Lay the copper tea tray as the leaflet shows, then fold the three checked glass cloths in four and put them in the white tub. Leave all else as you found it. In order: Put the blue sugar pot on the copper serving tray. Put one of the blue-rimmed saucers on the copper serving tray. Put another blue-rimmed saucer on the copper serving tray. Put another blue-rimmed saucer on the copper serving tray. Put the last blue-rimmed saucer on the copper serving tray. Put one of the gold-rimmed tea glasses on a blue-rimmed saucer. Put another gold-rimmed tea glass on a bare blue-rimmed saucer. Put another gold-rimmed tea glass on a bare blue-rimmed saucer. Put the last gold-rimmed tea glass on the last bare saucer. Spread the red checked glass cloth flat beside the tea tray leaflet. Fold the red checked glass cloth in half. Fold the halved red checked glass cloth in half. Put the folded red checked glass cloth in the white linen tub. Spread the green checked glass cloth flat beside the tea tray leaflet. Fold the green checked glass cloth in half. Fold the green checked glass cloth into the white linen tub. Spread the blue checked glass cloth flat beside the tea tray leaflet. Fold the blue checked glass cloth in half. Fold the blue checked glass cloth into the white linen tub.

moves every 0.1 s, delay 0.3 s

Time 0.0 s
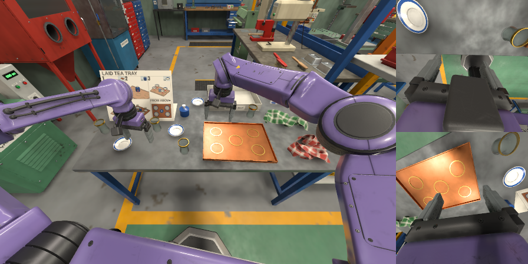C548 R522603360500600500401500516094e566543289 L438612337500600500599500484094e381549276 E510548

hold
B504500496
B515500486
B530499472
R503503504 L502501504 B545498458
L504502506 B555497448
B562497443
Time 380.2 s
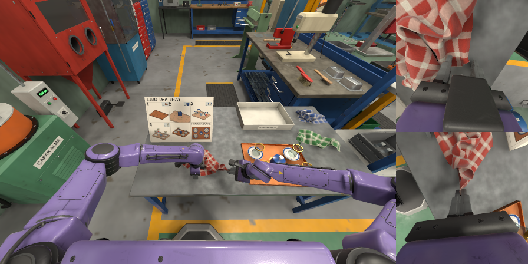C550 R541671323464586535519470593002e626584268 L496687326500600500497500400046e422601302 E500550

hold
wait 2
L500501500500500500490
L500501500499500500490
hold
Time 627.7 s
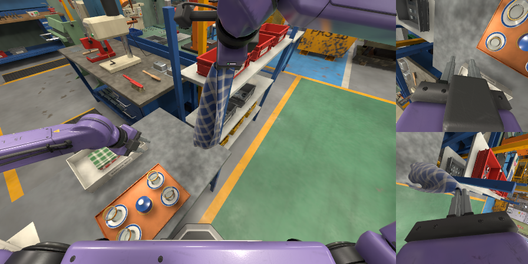C550 R515542342500571570500430571003e588516265 L444618327524588540455547424033e373548248 E500550

B478502436
B480502441
B482502448
R499501501 B484501455
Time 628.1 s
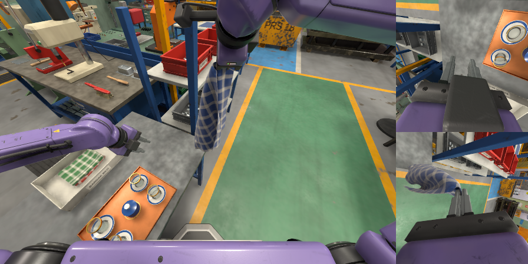C550 R515542342500571570500430571003e588516265 L444618327524588540455547424033e373548248 E500550

L499500500 B487501462
R498500500 B490501469
B492501476
L499501500 B495501485
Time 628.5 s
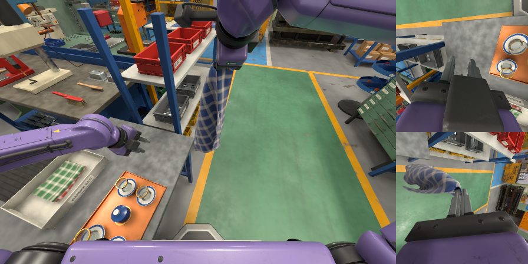C550 R515541342500571570500430571003e588516265 L444618327524588540455547424033e373548248 E500550

R499500501 L499501500
B495501498
B486501498
L499499499 B473501499
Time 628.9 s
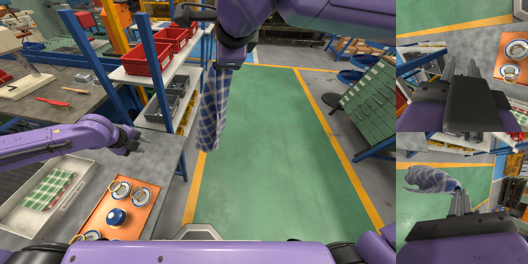C550 R515542342500571570500430571003e588516266 L444618327524588540455547424033e373549248 E500550

B462501504
B453500507
R499497493 B445500508
B438499507
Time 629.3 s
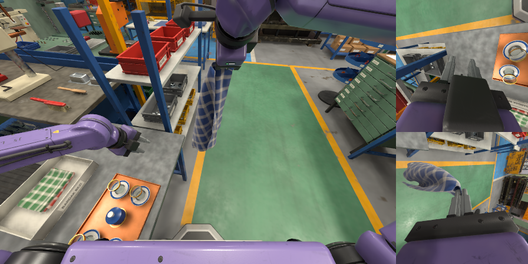C551 R515542342500572570500430572003e588516263 L444618326524589539455546424033e373549245 E500550

B432499506
B429499506
B427499504
B427499504
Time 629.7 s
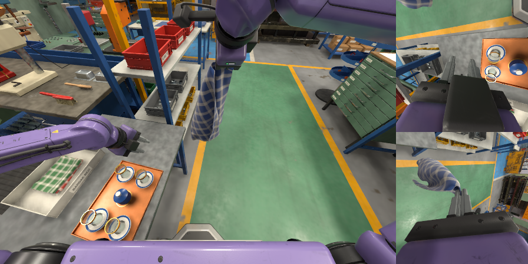C550 R515542342500571570500430571003e588516265 L444618327524588540455547424033e373549247 E500550

B429499503
B433499502
B439499501
B447499501
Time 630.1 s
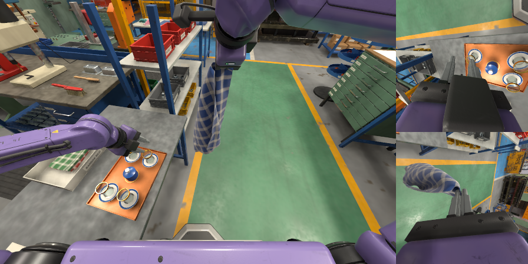C550 R515541342500571570500430571003e588516266 L444618327524588540455547424033e372549248 E500550

B455499500
B465499499
R500501503500499500500 B476499499
B488499498
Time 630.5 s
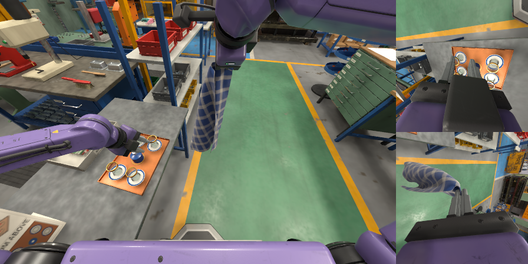C550 R515541342500571571500429571003e588516264 L444618327524588540455547424033e373549245 E500550

R500502505 B496499500
B500499505
B500499515
B500499525
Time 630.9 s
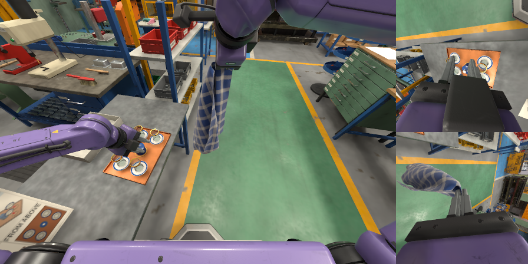C550 R515541342500571571500429571003e588516267 L444617327524588541455547424033e372549249 E500550

B500499533
R498498497 B500499540
L499500499 B500499548
B500499555
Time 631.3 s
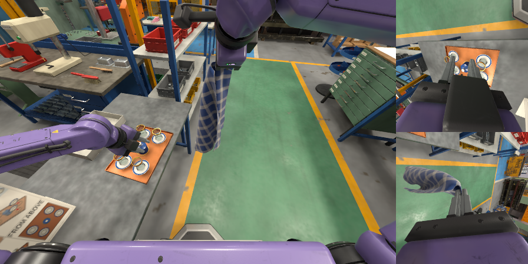C550 R515542342500571570500430571003e588516265 L444618326524588540455547424033e372549247 E500550

R499500501 L499500500 B500499561
B500499567
B500499573
L499500499 B500499578
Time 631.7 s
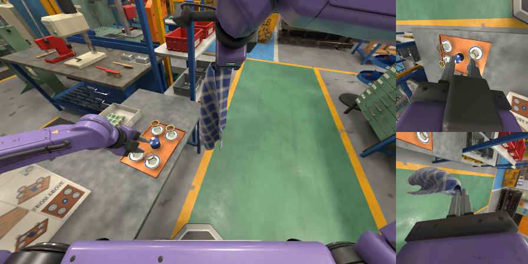C550 R514542342500571571500429571003e587516267 L444618327524588540455547424033e372549245 E500550

B500499581
R500500500 B501499584
B501499587
B500499589
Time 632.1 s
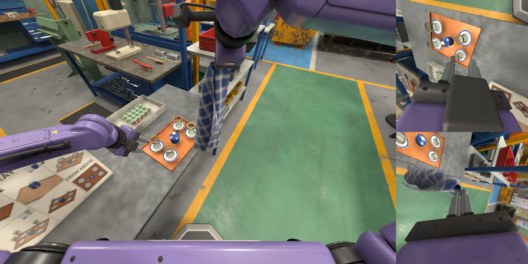C550 R514541342500571571500429571003e588516266 L443618327524588540455547424033e372550247 E500550

B500499590
B500499590
B501499590
B501499589
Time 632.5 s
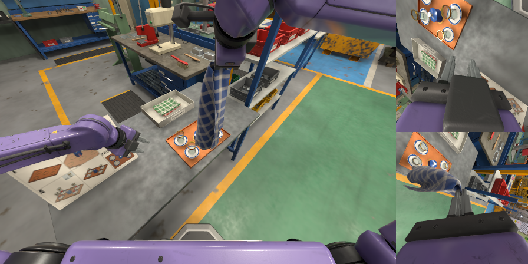C550 R514542342500571571500429571003e588516265 L443618326524588540455547424033e372550246 E500550

B501499586
B501499584
B501499580
B501499575
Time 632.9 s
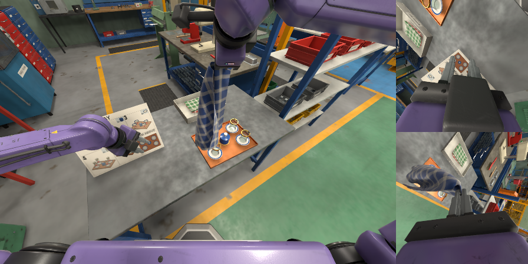C550 R514542343500571571500429571003e588516266 L443618327524588540455547424033e372550247 E500550

B500499570
B500499564
B501498558
B501498551
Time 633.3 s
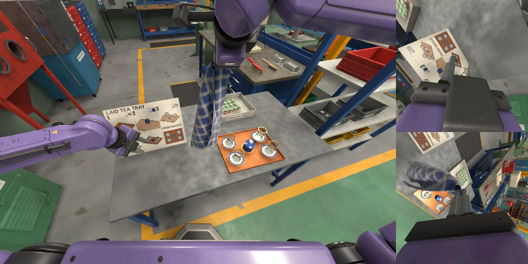C550 R514542343500571571500429571003e588516266 L444618326524588540455547424033e372550247 E500550

B501498545
R501500500 L501500501 B501498538
B501498529
R502500499 B501498521
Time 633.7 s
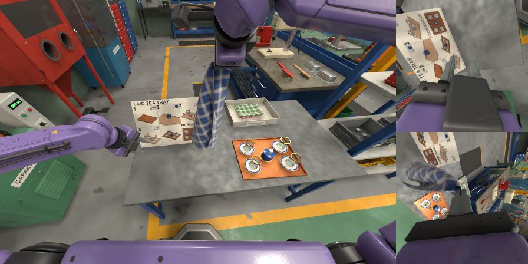C550 R514541343500571571500429571003e587516267 L444618327524588540455547424033e372550245 E500550

B500498513
R503500500 L502500500
hold
hold
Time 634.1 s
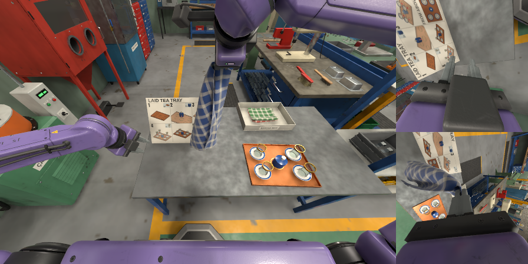C550 R514542342500571571500429571003e588516266 L444618327524588540455547424033e373549247 E500550

hold
hold
hold
hold
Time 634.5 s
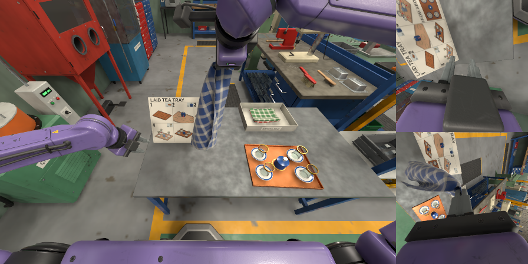C550 R515542342500571571500429571003e588516266 L444618327524588540455547424033e372549247 E500550

B500500500
hold
hold
hold
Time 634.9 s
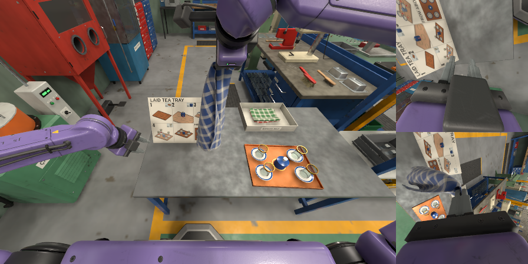C550 R515542342500571571500429571003e589516266 L444618327524588540455547424033e373549247 E500550

hold
hold
hold
hold
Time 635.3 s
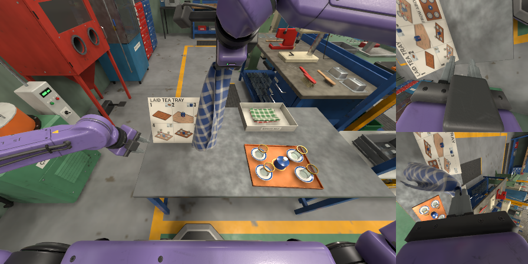C550 R515542342500571571500429571003e589516265 L444618327524588540455547424033e372549247 E500550

hold
hold
hold
hold
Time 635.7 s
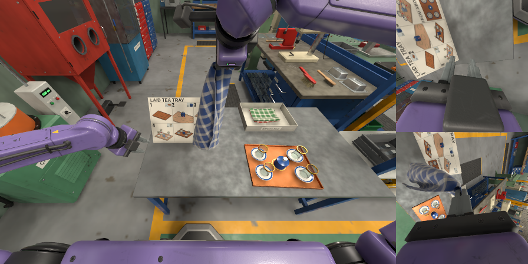C550 R515542342500571571500429571003e589516266 L444618327524588540455547424033e373549247 E500550

hold
hold
hold
hold
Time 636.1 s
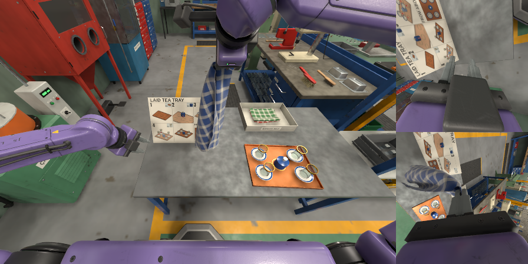C550 R515542342500571571500429571003e589516266 L444618327524588540455547424033e373549247 E500550

hold
hold
hold
hold
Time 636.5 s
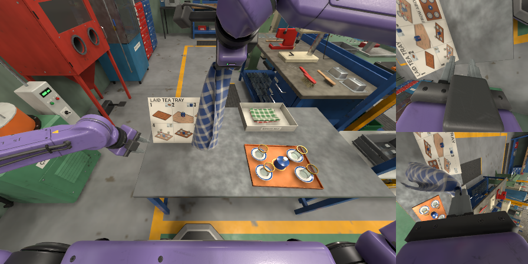C550 R515542342500571571500429571003e589516266 L444618327524588540455547424033e373549247 E500550

hold
hold
hold
hold
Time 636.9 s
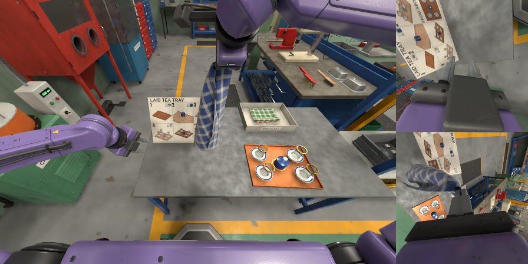C550 R515542342500571571500429571003e589516266 L444618327524588540455547424033e373549247 E500550

hold
hold
hold
hold
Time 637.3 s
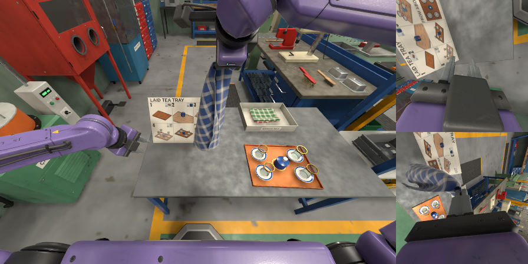C550 R515542342500571571500429571003e589516266 L444618327524588540455547424033e373549247 E500550

hold
hold
hold
hold
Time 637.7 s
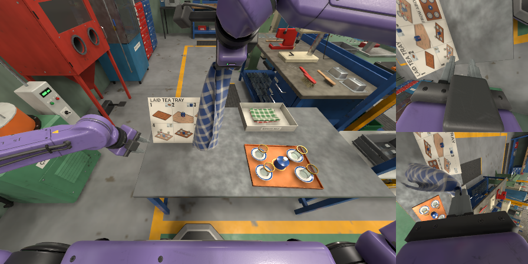C550 R515542342500571571500429571003e589516266 L444618327524588540455547424033e373549247 E500550

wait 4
R501501500 L502501500500499499500
R501502501 L505502501499498497500e498506504
R502505503 L510505502499496494500e497511507
R502507504 L515508503498493491500e496516510
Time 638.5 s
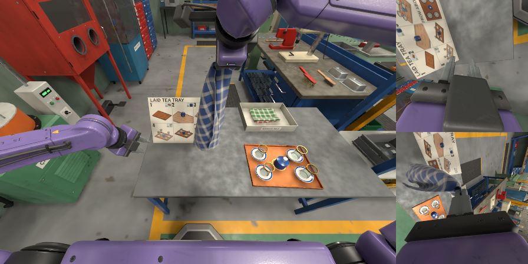C550 R515542342500571571500429571003e589516266 L444618327524588540455547424033e373549247 E500550

R503510506 L520510505498491487500e497516512
R504512507 L524513505497488484500e500513515
R505514508 L528514506496487482500e502509518
R506515508 L530515507496485481500
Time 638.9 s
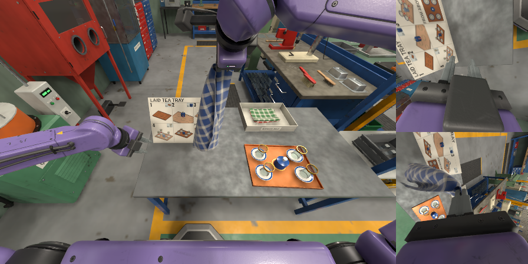C550 R515543343500571571500429571003e589516266 L447619327528587540461548422033e372551249 E500550

R506516508 L531515507496485480500
R505516508 L532515508496485479500
R505516508 L532515507496485479500
R505516508 L532516507496485479500
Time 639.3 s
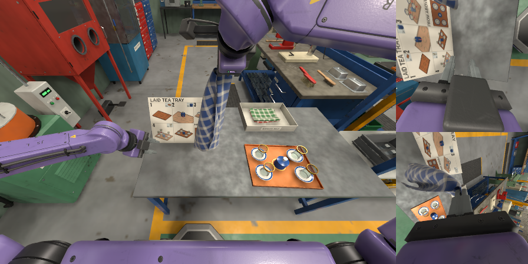C550 R516547346500571571500429571003e590518267 L455624329537583542481551416033e372554254 E500550

R505516509 L532515506496485479500
R505516509 L533515505496486479497
R505516509 L536514504496487478500
R505516508 L538513502496488478500
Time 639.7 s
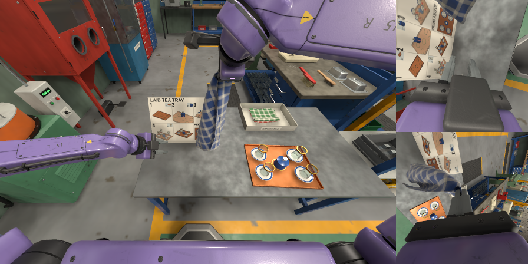C550 R518552348500571571500429571003e591519269 L464628332547576545505549413033e375553261 E500550

R505516508 L540511499495489477500
R505515508 L542509496495490476500
R505515509 L544508494495491475500
R506516508 L546507493495492475500
